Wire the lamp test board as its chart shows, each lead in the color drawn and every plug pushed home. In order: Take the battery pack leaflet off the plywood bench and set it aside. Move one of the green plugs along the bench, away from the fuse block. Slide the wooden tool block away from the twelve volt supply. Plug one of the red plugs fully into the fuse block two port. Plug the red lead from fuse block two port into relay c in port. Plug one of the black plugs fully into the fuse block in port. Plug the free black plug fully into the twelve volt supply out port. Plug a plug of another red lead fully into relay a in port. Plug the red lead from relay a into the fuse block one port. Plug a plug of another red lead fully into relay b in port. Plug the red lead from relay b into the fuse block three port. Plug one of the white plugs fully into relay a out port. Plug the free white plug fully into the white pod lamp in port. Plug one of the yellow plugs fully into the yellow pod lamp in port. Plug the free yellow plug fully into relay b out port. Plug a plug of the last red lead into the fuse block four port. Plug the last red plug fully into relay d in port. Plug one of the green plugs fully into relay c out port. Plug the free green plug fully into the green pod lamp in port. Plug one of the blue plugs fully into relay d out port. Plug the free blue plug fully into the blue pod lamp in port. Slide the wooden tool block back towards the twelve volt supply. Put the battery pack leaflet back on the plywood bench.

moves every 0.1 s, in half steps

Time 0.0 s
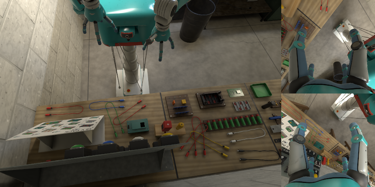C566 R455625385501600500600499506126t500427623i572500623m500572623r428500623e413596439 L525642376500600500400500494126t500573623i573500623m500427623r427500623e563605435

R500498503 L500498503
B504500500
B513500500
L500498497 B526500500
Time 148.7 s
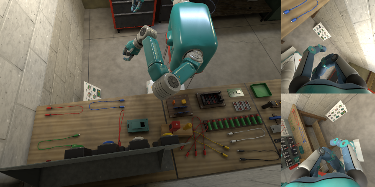C566 R493684503454577457579558520000t500522580i515500623m500493598r485500623e552672583 L482675389438579502424441475000t500478580i515500623m500507598r485500623e532639318

B458459477
B468460477
B478460477
B488460477
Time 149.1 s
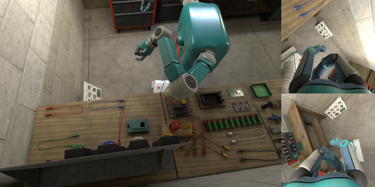C566 R509684503454577457579558520000t500522580i515500623m500493598r485500623e567671583 L498675388438579502424441475000t500478580i515500623m500508597r485500623e547639317

B498460479
B505460484
L497500503 B509460508
R497500497 B511460539
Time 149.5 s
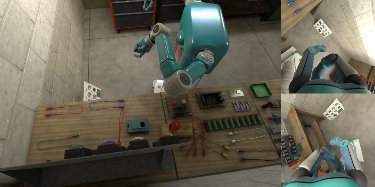C566 R513684508452577459580558515000t500522580i515500623m500493598r485500623e576672584 L495675395439579505422441479000t500478580i515500623m500507598r485500623e541639320

R501494493 L506498491 B513460557
R503496497 L507496496 B514461567
R499498501 B516463578
R497500497 B517464590
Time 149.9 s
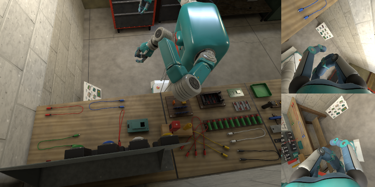C566 R502684498456577454578558524000t500522580i515500623m500493598r485500623e556672581 L498675383438579499425441470000t500478580i515500623m500508598r485500623e552639315

R499498496 L500498497 B519466599
R501498499500498500500 B519468603
L501498499500498500500 B520471606
R499498499 B520473609
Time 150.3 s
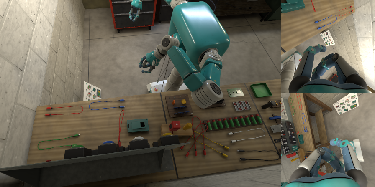C566 R487684477467577446571558540000t500522580i515500623m500492598r485500623e522672569 L506675363440579486433441455000t500478580i515500623m500508597r485500623e574639308

B520475612
B519477612
B517480610
B516483608
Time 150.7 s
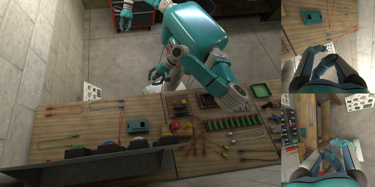C566 R474684448481578440559558556000t500522580i515500623m500493598r485500623e486672547 L520675343445579472446441440000t500478580i515500623m500507598r485500623e599639305

B514486602
B513489597
R501498499 B511491589
B509494575
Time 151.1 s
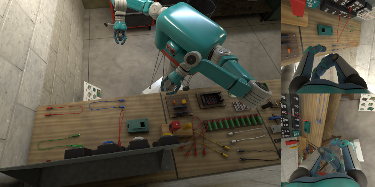C566 R469684424494578437547558567000t500522580i515500623m500493598r485500623e459672519 L536675330452579461459441431000t500478580i515500623m500508597r485500623e623639310

B508497561
R500496503 L499498501 B507499548
L497498500500502500500 B505500536
R500498503 B504502524
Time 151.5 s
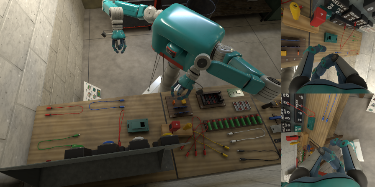C566 R470684404504578437535558574000t500522580i515500623m500493598r485500623e446672500 L550676322459579454471441425000t500478580i515500623m500507598r485500623e637639315

B502503512
R501496504499502501500 L500496503
R503496506 L501496504
hold
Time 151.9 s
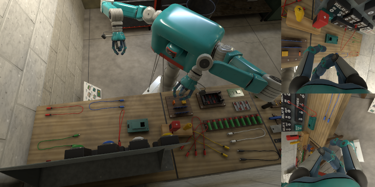C566 R470684402505577437534559574000t500522580i515500623m500493598r485500623e444672498 L552675321460579453472441424000t500478580i515500623m500508598r485500623e639639316

hold
L523500494500504500500 B500500500
L551500491499510499500
L580502483499516499500
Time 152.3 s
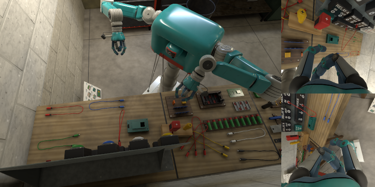C566 R470684401505577437534558574000t500522580i515500623m500492598r485500623e444672498 L557676320459579454469441426000t500478580i515500623m500508597r485500623e646640317

L594502478497518497500
L603504475497520497500
L606506475497520497500
L606504475497520497500
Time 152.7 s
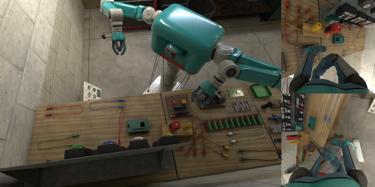C566 R470684401505577437534558574000t500522580i515500623m500493598r485500623e444672498 L578677315454579459458440432000t500478580i515500623m500507598r485500623e674644331

L604506473497522497500
L601510470499522496500e583518606
L599514468496520496500e563522595
L599520465496522496500e549524584
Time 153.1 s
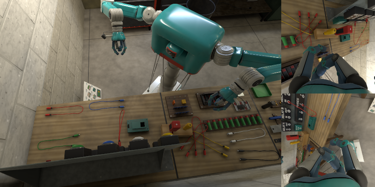C566 R470684402505577437534558574000t500522580i515500623m500493598r485500623e444672498 L599680309449579466447440440000t500478580i515500623m500508597r485500623e693648354

L597526463496522496500
L593532459497522497500
L589538458497522497500
L586542455496522496500
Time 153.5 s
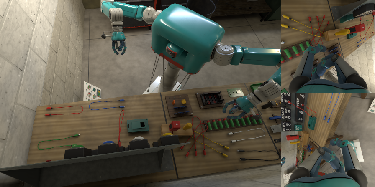C566 R470684402505577437534558574000t500522580i515500623m500493598r485500623e444672498 L617686301446579472439440449000t500478580i515500623m500507598r485500623e699652366

L583546452496522496500e507520507
L580550452496520496500e504522496
L577550452496520499500
L577550452496522499500
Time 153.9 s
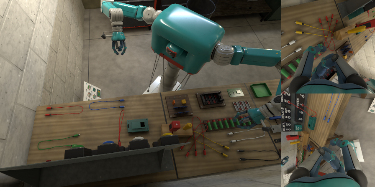C566 R470684402505577437534558574000t500522580i515500623m500493598r485500623e444672498 L637698290442579479430439463000t500478580i515500623m500508598r485500623e700656366

L579550451496522496500
L579552451496522496500
L579552451496520499500e485512455
L579550451496520499500
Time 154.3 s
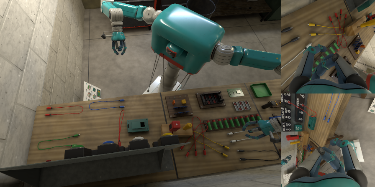C566 R470684402505577437534558574000t500522580i515500623m500492598r485500623e444672498 L653710280440579486425439475000t500478580i515500623m500508597r485500623e697658358

L577550452497520497500
L570550457497520497500e452478423
L563546461497516497500e438472412
L553546465497514497500e427484406
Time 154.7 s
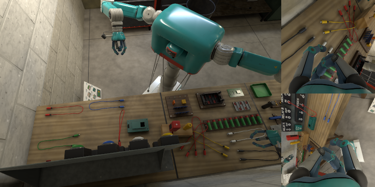C566 R470684402505577437534559574000t500522580i515500623m500493598r485500623e444672498 L668720270440579493422439487000t500478580i515500623m500507598r485500623e687654341

L535550467496510499500e427512409
L522558469497506500500
L512562470497504500500
L503566475
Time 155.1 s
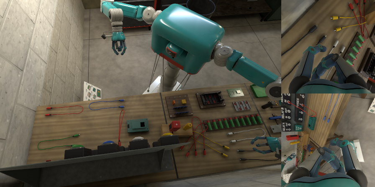C566 R470684401505577437534558574000t500522580i515500623m500493598r485500623e444672498 L673733263440580495420440493000t500478580i515500623m500508597r485500623e673662324

L498556482
L497540489e491550492
Re499502499 L499522496e501530499
Re499502499 L501508499e503516503
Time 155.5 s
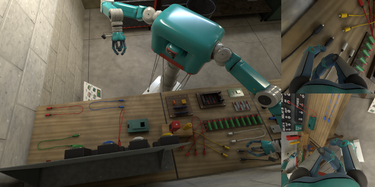C566 R470684401505577437534558574000t500522580i515500623m500493598r485500623e444672497 L673742260440580495421440494000t500478580i515500623m500507598r485500623e670674321

L501500499e501508501
Le501504501
hold
hold
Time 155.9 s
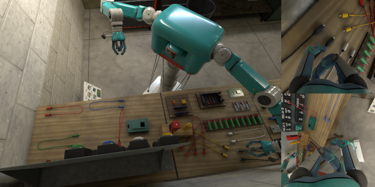C566 R470684401505577437534558574000t500522580i515500623m500493598r485500623e444672497 L673743260440580495421440494000t500478580i515500623m500508598r485500623e671675321

hold
hold
L497500500
L494502500
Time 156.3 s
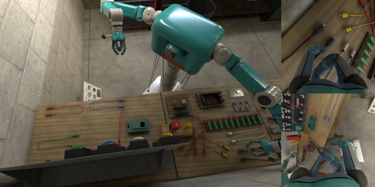C566 R470684402505577437534558574000t500522580i515500623m500492598r485500623e444672498 L673743260440580495420440494000t500478580i515500623m500508597r485500623e671675321

L492504500
L491504497
Re499500499 L491502497e503502503
L490502499e507504501
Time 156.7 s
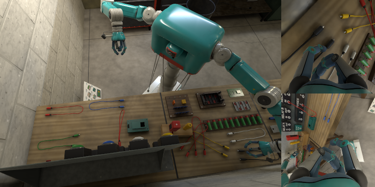C566 R470684401505577437534558574000t500522580i515500623m500493598r485500623e444672497 L670744259440580495420440493000t500478580i515500623m500507598r485500623e671675321

L493502499e503500503
L492504500e503502500
L490504499
L493504499
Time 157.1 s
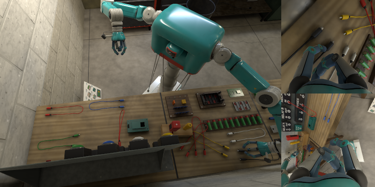C566 R470684401505577437534558574000t500522580i515500623m500493598r485500623e444672498 L669745259440580495420440493000t500478580i515500623m500508597r485500623e671675322

L491502497500500500500
L490502499
L490504499
L493506499
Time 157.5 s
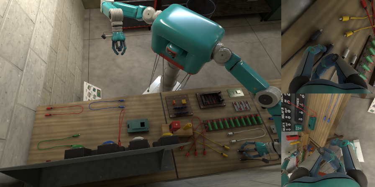C566 R470684402505577437534558574000t500522580i515500623m500493598r485500623e444672498 L667746259440580495420440493000t500478580i515500623m500507598r485500623e671675321

L496508499
L497508500
L499508501
L501498501
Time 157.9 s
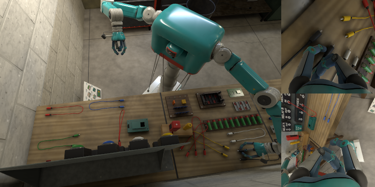C566 R470684402505577437534558574000t500522580i515500623m500493598r485500623e444672498 L666748258440580495421440493000t500478580i515500623m500508598r485500623e670676321

Li500500501r501500501
hold
hold
Li500500501
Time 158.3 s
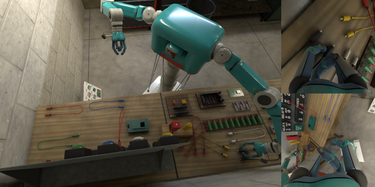C566 R470684402505577437534558574000t500522580i515500623m500492598r485500623e444672498 L666748258440580495420440493000t500478580i515500623m500508597r485500624e670676321

hold
Li497500500r503500499
Li484500493r517500492
Li483500492
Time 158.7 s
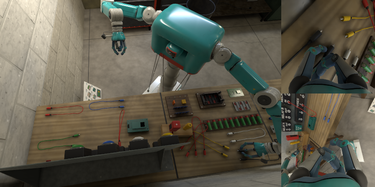C566 R470684402505577437534558574000t500522580i515500623m500493598r485500623e444672498 L666748258440580495420440493000t500478580i514500624m500507598r487500623e670676321

hold
hold
Li487500493
hold
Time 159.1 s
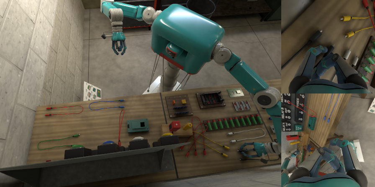C566 R470684402505577437534558574000t500522580i515500623m500493598r485500623e444672498 L666748258440580495420440493000t500478580i511500623m500508597r489500622e670676321

hold
hold
Li487499493
hold
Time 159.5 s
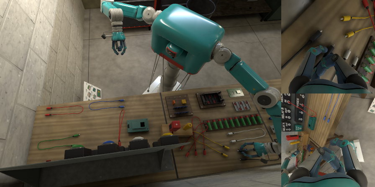C566 R470684402505577437534558574000t500522580i515500623m500493598r485500623e444672498 L666748258440580495420440493000t500478580i511500623m500507598r490500622e670676321

hold
Li505500500r493500500
Li508500500r491500499
Li509500499r491500499
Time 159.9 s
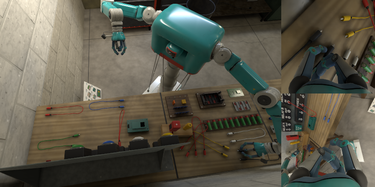C566 R470684402505577437534558574000t500522580i515500623m500493598r485500623e444672498 L666748258440580495420440493000t500478580i514500623m500508598r486500622e670676321

Li510500500
Li506500501r500500501
Li498500501r503500501
Li491500501
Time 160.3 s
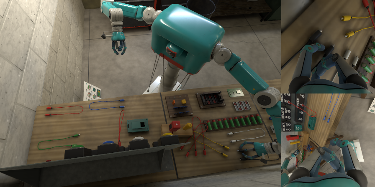C566 R470684402505577437534558574000t500522580i515500623m500492598r485500623e444672498 L666748258440580495420440493000t500478580i521500622m500508597r481500622e670676321

Lr503500500
Li491500500
Li490500499
hold
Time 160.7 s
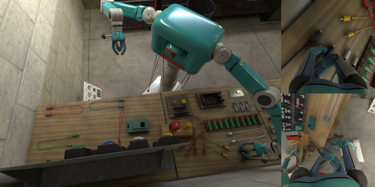C566 R470684402505577437534558574000t500522580i515500623m500493598r485500623e444672498 L666748258440580495420440493000t500478580i511500623m500507598r485500622e670676321

Li497500499
Li503500498
Li509500500
L500500500i509500499r502500499
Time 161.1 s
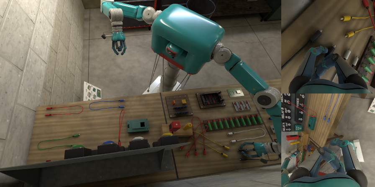C566 R470684402505577437534558574000t500522580i515500623m500493598r485500623e444672498 L666748258440580495420440493000t500478580i512500622m500508597r484500623e670676321

Li507500500r503500499
Li505500501
Li502500502
Li499500502r500500501
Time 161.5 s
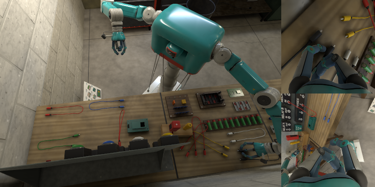C566 R470684402505577437534558574000t500522580i515500623m500493598r485500623e444672498 L666748258440580495420440493000t500478580i517500622m500507598r486500622e670676321

Li500500503r507500500
Li491500500r514500495
Li485500495r515500494
Li486500494r516500491
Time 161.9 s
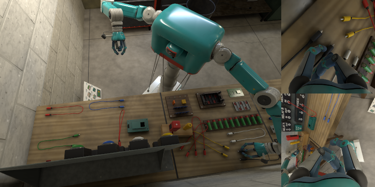C566 R470684402505577437534558574000t500522580i515500623m500493598r485500623e444672498 L666748258440580495420440493000t500478580i514500624m500508598r492500621e670676321

Lr517500488
Lr517500488
hold
Li486500493r515500490
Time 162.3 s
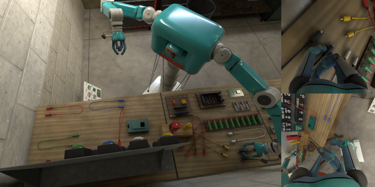C566 R470684402505577437534558574000t500522580i515500623m500492598r485500623e444672498 L666748258440580495420440493000t500478580i515500624m500508597r494500620e670676321

hold
hold
hold
L499490501
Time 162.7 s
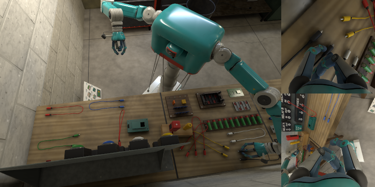C566 R470684402505577437534558574000t500522580i515500623m500493598r485500623e444672498 L666748258440580495420440493000t500478580i515500624m500507598r494500620e670676321

L499478501
L499462501500500503500
L499450504
L497444503500498506500
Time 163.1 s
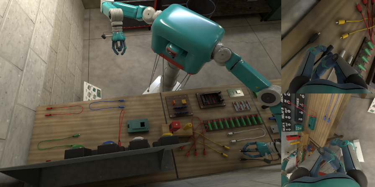C566 R470684402505577437534558574000t500522580i515500623m500493598r485500623e444672498 L665741258439579495421439493000t500478580i515500624m500508597r494500620e672670322

L497442503499498507500
L497436503500498508500
L497428503500498508500
L496416504499498510500
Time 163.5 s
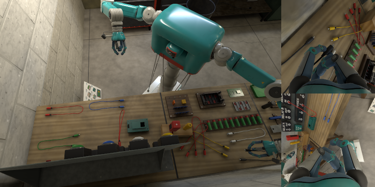C566 R470684402505577437534558574000t500522580i515500623m500493598r485500623e444672498 L665728259435576494425435492000t500478580i515500624m500507598r494500620e675663326

L496406504497496511500
L496396504497496511500
L494394506497494514500
L494394506499494516500
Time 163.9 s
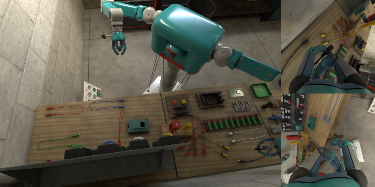C566 R470684402505577437534558574000t500522580i515500623m500493598r485500623e444672498 L664707260429570490431428491000t500478580i515500625m500508598r494500620e680655333

L494390506497494517500
L494390506496494516500
L496390507496492516500
L496390507496492516500
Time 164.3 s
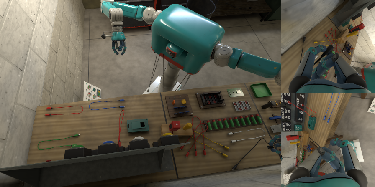C566 R470684402505577437534558574000t500522580i515500623m500492598r485500623e444672498 L662686261423562486439422490000t500478580i515500625m500508597r494500620e684651338

L496392507496492516500
L494392506496492516500
L496392507496492516500
L496390507496492518500
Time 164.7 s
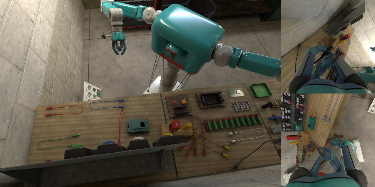C566 R470684402505577437534558574000t500522580i515500623m500493598r485500623e444672498 L661660262417551479450414489000t500478580i515500625m500507598r494500620e685648341

L496392507496492518500
L492390509496490516500
L489394511495490514500
L483400520495488514500e509498511
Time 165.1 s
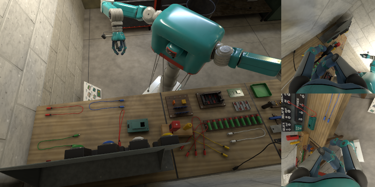C566 R470684402505577437534558574000t500522580i515500623m500493598r485500623e444672498 L660637264413541471461409488000t500478580i515500625m500508597r494500620e684646341

L476406530496486513500
L471414539496484510500
L465424541499484507500
L461428546499484507500
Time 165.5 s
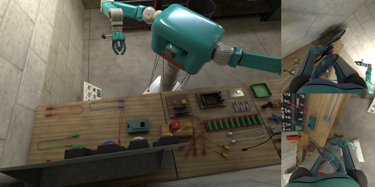C566 R470684402504577437534558574000t500522580i515500623m500493598r485500623e444672498 L654621270414534462469406487000t500478580i515500625m500507598r494500620e689647347

L458432546499482507500
L453438551497482506500
L444444557499480504500e513502521
L436454563501480501500
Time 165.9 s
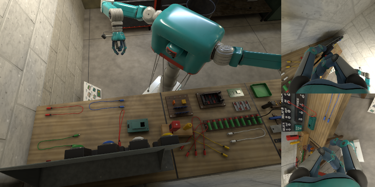C566 R470684402504577437534558574000t500522580i515500623m500493598r485500623e444672498 L643606282420530449475405483000t500478580i515500625m500508598r494500620e692647353

L434466562503480500500
L455482540501488499500
hold
hold
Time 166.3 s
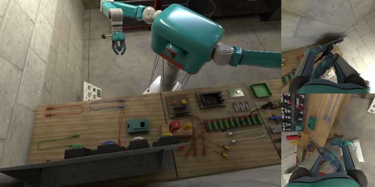C566 R470684402505577437534558574000t500522580i515500623m500492598r485500623e444672498 L634602290425531442475405480000t500478580i515500625m500508597r494500620e693646355

hold
L465490530501492499500
L431484559503482497500
L412484570504480496500
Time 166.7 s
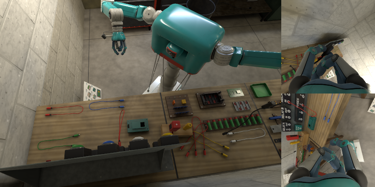C566 R470684401504577437534558574000t500522580i515500623m500493598r485500623e444672498 L629601294428532439476405478000t500478580i515500625m500507598r494500620e692645354

L412486568504480496500e454484433
L412492562506480497500e419486391
L410492558506480497500e387476378
L406492553506480497500e373456404
